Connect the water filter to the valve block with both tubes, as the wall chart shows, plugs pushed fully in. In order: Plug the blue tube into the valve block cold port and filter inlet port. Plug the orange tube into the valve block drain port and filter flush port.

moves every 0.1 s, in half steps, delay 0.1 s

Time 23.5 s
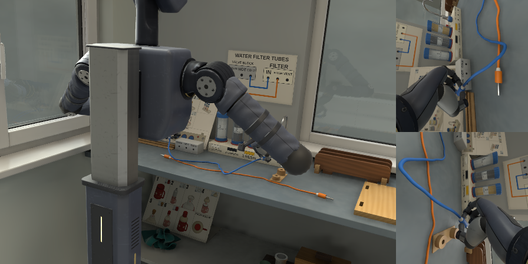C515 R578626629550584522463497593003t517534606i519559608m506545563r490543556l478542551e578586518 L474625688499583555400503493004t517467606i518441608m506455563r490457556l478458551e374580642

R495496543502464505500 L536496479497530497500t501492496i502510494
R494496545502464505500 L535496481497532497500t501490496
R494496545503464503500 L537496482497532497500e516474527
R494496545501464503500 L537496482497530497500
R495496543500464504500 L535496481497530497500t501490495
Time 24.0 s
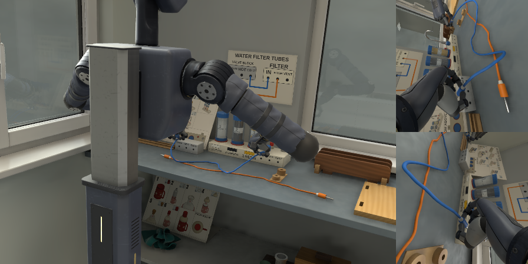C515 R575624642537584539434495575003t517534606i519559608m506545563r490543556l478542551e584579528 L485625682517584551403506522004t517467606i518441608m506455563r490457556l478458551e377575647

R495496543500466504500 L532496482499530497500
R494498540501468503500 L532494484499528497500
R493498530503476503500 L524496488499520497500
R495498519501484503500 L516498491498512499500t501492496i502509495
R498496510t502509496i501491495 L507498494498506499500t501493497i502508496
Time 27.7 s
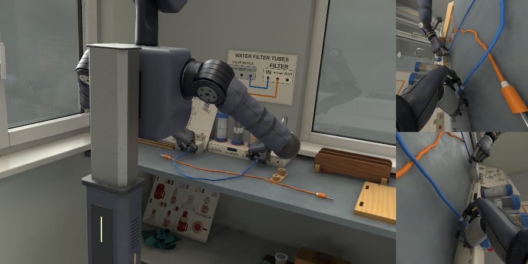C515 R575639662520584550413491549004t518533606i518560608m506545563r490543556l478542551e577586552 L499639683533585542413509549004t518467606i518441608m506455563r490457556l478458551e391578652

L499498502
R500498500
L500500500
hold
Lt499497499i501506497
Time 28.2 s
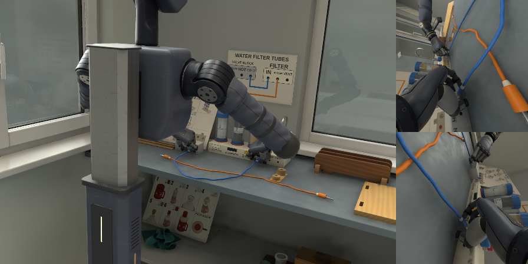C515 R576639663520584550413491549004t518533606i518560608m506545563r490543556l478542551e577586552 L499639683533584542413509549004t518467606i518441608m506455563r490457556l478458551e392578652

hold
L501500498
hold
hold
R502502501503496499500t500505498i501493496 L499504502508504496500t499496498i501506496
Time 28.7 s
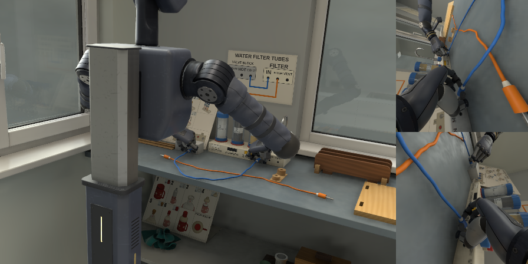C515 R576639663520584550413491549004t518533606i518560608m506545563r490543556l478542551e577586552 L499639683533585542413509549004t518467607i518441607m506455563r490457556l478458551e392578652

R505502504505494498500t500509497i502490495m500500501r500500501 L499506504514508492500t500492496i502509494m500500501r500500501
R506502507505496498500t500510496i502489494 L499504508514508492500t500491496i502511494
R507500509t501511495i503488493 L503504510508506495500t500490495
R510500514t501514494i503486492m500500499r500500499 L507502511m500500499r500500499
R511498517t501516492i503484490 L507500515t500487494i503513492
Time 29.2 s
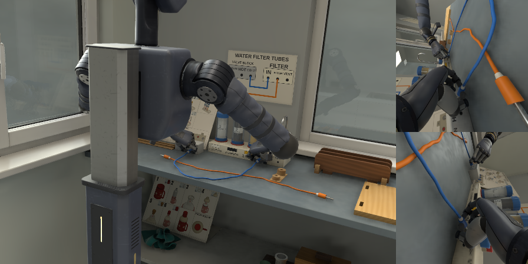C515 R576640664519583553411491546003t519534606i520559607m506545564r490543557l478542551e576587553 L499640684539579547417509554004t518467607i518441607m506455564r490457557l478458551e391580650

R508500518t501518491i502483489 L508498518502500501500t500485493i503515491
R509500516t502520489i504481487 L508498518t500483491i504517489
R511498517t502522487i505479485 L509500516t500480489i504519487
R514498520 L510500519t500478488i504521486
R515498523 L511500523t501477487i505521485
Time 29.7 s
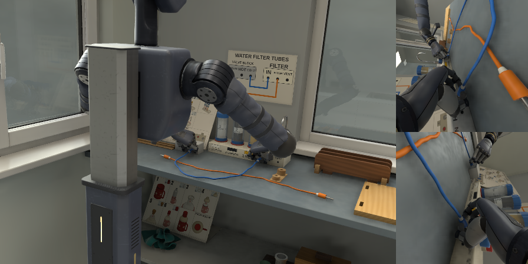C515 R577640665519583553411491545003t519534605i518559607m506545562r490543556l478542551e575587556 L501640686539579548417508555004t519467606i519441607m506455562r490457556l478458551e393580651

R516498525 L512500526
R516498527 L512500530e514496507
R516500525i504479486 L514498531e516494508
R515498523 L514498526
R514498520 L509498522
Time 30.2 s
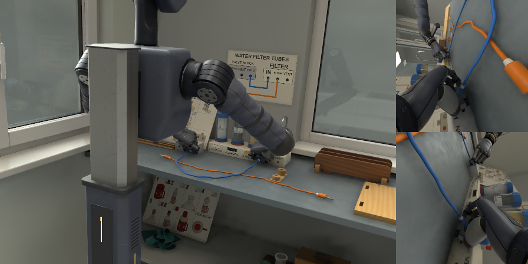C515 R579640668519583553411491545003t520535605i519559607m506545562r490543556l478542551e574587560 L502640689539579548417508555003t520466606i518441607m506455562r490457556l478458551e395580651

R512498519
hold
hold
R508500514 L504498512t499479488
R502498505 L500498506
R499498497 L496500499
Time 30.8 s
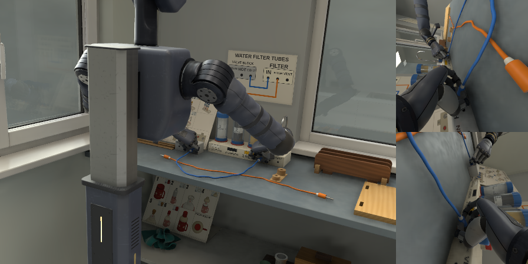C515 R579640668519583553411491545002t521535605i519559607m506545562r490543556l478542551e574587560 L502640689539579548417508555003t520466606i518441607m506455562r490457556l478458551e396580651

R496500494e509496486 L494500493
R496498494 L495498492
R498498495t501518490i503482488l500500499 Lt500481489i505521485
Rt501517491i503483489 Lt500479487i505522483
Rt502519489i504481487 Lt501479487
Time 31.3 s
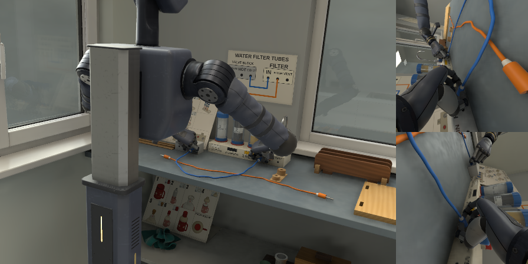C515 R579640668519583553412491546002t519535605i519559608m506545562r490543556l478542551e576586557 L502640688539578548417508554003t518466606i518441608m506455562r490457556l478458551e394580651

Rt502516491i503484490 Lt500483491i504518488
Rt501506497i502494497 Lt500494497i501507496
Rt500499500i501500500 Lt501501500i500499500
Rt500498501i500502500 Lt501503500i500498500
Rt500496501i499503500 Lt501503500i500497499
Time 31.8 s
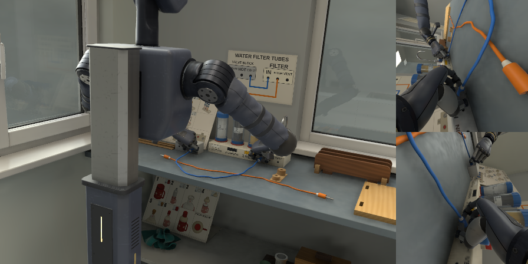C515 R579640667519583553412491546004t519534606i519560609m506545562r490543555l478542550e575586557 L501640688539579548416508554004t517467607i518441608m506455562r490457556l478458551e394580651

Rt500496500i499504499 Lt500504499i499496499
Rt499494499i499506499m500499505r500497503l500499503 Lt500506501i499494499m500501505r500502504l500500503
Rt499497500i499504500m500499506r500498506l501497504 L500500500t499503500m500501506r500501504l500501503
Rm500500506r500499505l500499505 Lt500501500m500500506r500502507l501502506
Rm500500506r500500503l501499503 Lm500500506r500500504l500501504
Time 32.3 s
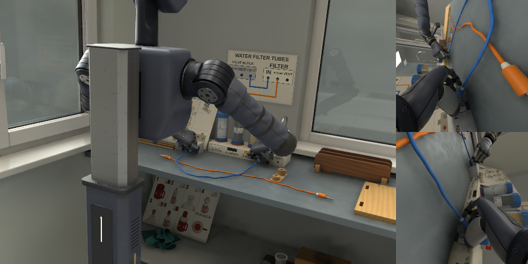C515 R578640667519583553412491546013t518527606i518566608m506544566r490541558l478540553e575586557 L501640688539579548417508554014t517474607i517434607m506456566r490458559l478459553e393580651

Rm500500505r500501504 Lm500500506r500500504l500500503
Ri500500499m500499504l500500502 Lr500500502l500500502
Rm500500503l500500502 Lr500500502
Rr500500502 Lm500500501
Rm500500501l500500502 Lr500501501l500500501
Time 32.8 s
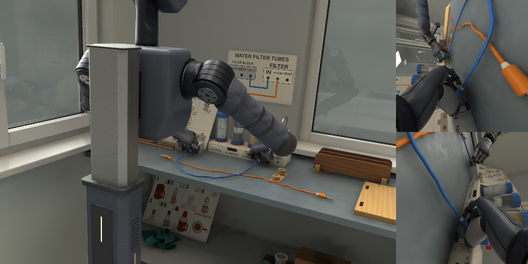C515 R578640667519583553412491546013t518527606i517567607m506544574r490542564l478540557e576586557 L501640688539579548417508554013t518473607i517433607m506456574r490459564l478460558e393580651

R500498500t500498500i500501500r500499501 L500498500t500501500i500499500r500501501
R501490498 L500492500
R504478495500502500500r500499501l501500501 L497482501r500500501l501501501
R510468485500508500500 L494470498500494500500
R516464470500516500500 L491464495500488500500
R523468449499526497500 L486466486499482502500
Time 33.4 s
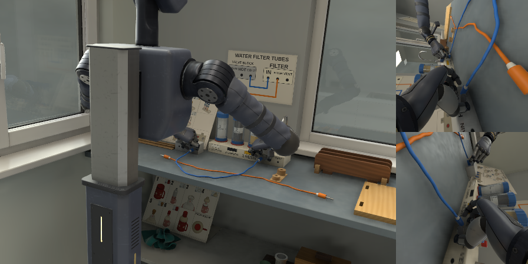C515 R580635665521583552413491548015t518526606i517568608m506543574r490540566l479540559e578585554 L501636688538579549416508553015t517474606i517432607m506456574r490460566l479461560e392578652

R530474436499532497500 L483472483499476502500
R531478435500536500500 L483476483499472502500
R528484436498536499500 L483482483499470502500
R527490440498536499500 L481488487499468502500
R527494444498536499500 L483494487499468502500
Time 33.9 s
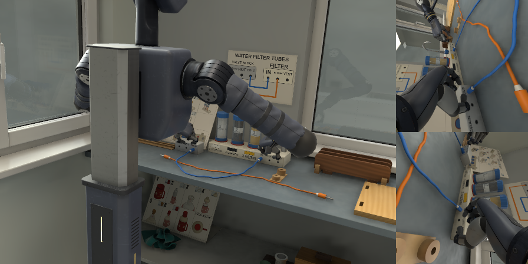C515 R588629649537583542431494572015t518526606i517568608m506543574r490540566l479540559e585578534 L496629684525579555406507533015t517474606i517432607m506456574r490460566l479461560e385579649

R526498448498536499500 L486498486501468503500
R526500448499538497500 L488500487501468503500
R527500446499538497500 L485500488501468503500
R528500447499538497500 L486500486499468502500
R528500448497538497500 L486500486499468502500
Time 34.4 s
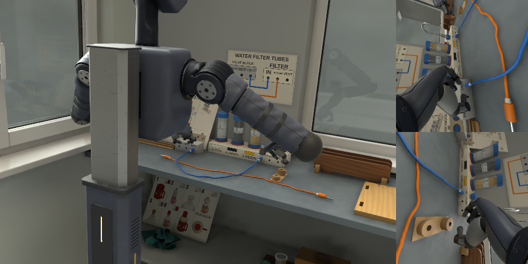C515 R596628633550583526460496592015t518526606i517568608m506543574r490540566l479540559e584578520 L491628680506580560400505503015t517474606i517432607m506456574r490460566l479461560e386590640

R528500448497536497500 L486500486501470503500e516524480
R528500447499536497500 L485500488501470503500
R528500447499538497500 L485500488501470503500
R528500448496538499500 L486500486499468502500
R528502448496538499500 L485500488499468502500
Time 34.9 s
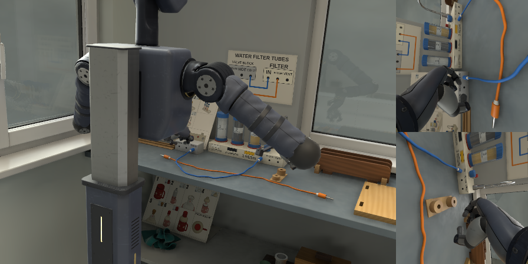C515 R604628617558582505495497600015t518526606i517568608m506543574r490540566l479540559e580580511 L486628677487580559404504474015t517474606i517432607m506456574r490460566l479461560e390598634

R528502447497538497500 L487500489501470503500
R528500447497536497500 L487500489500470504500
R530500447499536497500 L485500488499470504500
R530502447499538497500 L485500488499468502500
R531504445496538499500 L485504488501468503500
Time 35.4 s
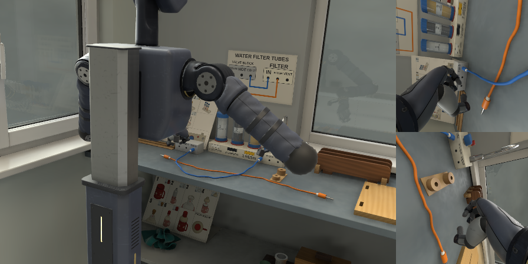C515 R612628601557581484529499596015t518526606i517568608m506543574r490540566l479540559e576582506 L481628673469580552415502447015t517474606i517432607m506456574r490460566l479461560e397604628

R532506443496536499500 L483508487501470503500
R534510442497534497500 L483510487499472502500
R532512442497532497500 L485510488499474502500
R525510456499526497500e496498492 L488510491501480503500
R515508471498516499500e500498496 L491508495501486503500
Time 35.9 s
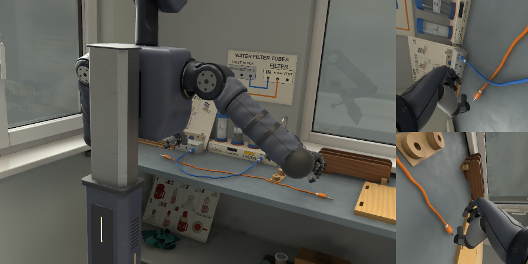C515 R621630585549579464559500580015t518526606i517568608m506543574r490540566l479540559e573584503 L476630670455579541434501425015t517474606i517432607m506456574r490460566l479461560e404608623

R509502486498508499500 L494504498499492502500
hold
hold
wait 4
R499498502
hold
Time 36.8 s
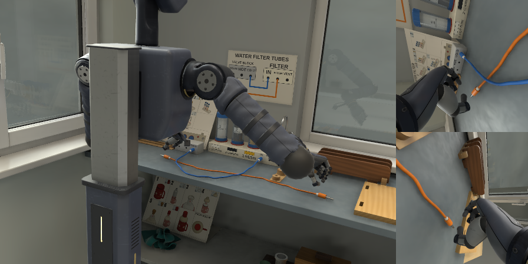C515 R623631581546579460566500575015t518526606i517568608m506543574r490540566l479540559e573584502 L475631669451579538439500421015t517474606i517432607m506456574r490460566l479461560e405609622

hold
hold
R498512499 L496512500500502500500
R499528497 L493526502500504500500
R500540496500498500500 L489540502500504500500
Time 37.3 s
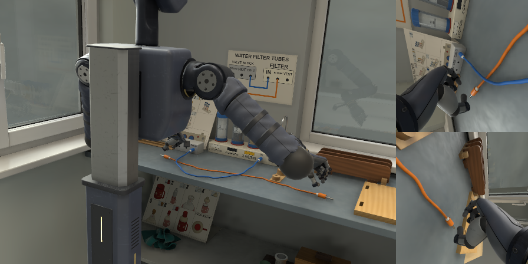C515 R623633581546579460566500575015t518526606i517568608m506543574r490540566l479540559e573584502 L474633669452579538438500422015t517474606i517432607m506456574r490460566l479461560e405609621

R500546494 L488546504500504500500
R502542494 L490542503e480498497
R503532497t500504500i500496500 L495532502t500496500i500504500
R503520499t500505500 L497522503t500495500i500505500
R501512498i501495500 L497514501
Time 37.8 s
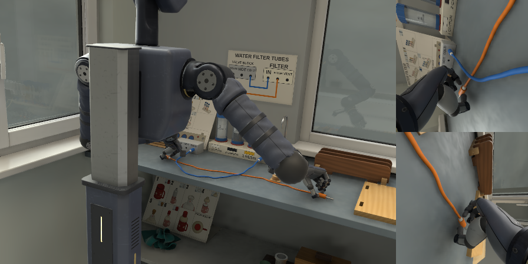C515 R623643580547579460565500576013t518527606i517566608m506543574r490540566l479540559e570588503 L472643670452579539436500423012t518472606i517434608m506456574r490460566l479461560e400609620

R501506498t500503500i501495500 Li501505500
hold
Ri500495500 Lt500499500i500505500
Rt500502500i500495500 Lt500498500i500505500
Rt500503500 Lt500497500
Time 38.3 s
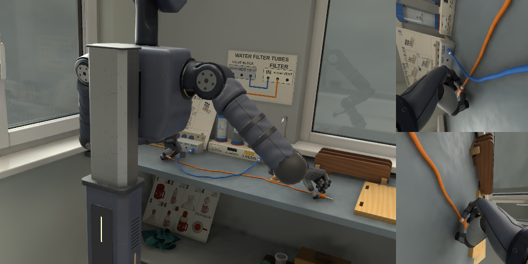C515 R624644580547579460565499576006t517531606i518561608m506543574r490540566l479540559e570588503 L472644670453579539436500423006t517469606i518439607m506456574r490460566l479461560e400609619

Rt500500499i500499499 Lt501500499i500501499
Rt501504497i501495497m500500498r500500498l500500499 Lt501496497i501505497m500500498r500500498l500499498
Rt502508495i502491495m500500497r500500497l500500497 Lt502492495i502509495m500500497r500500497l500500497
R497502501t502510496m500500497 L498502499500502500500t502490496m500500497l501500497
R494496504500496500500i502490496m500500497r500500497 L500494500500504500500t501490496i502510496m500500497r500500497l501500497
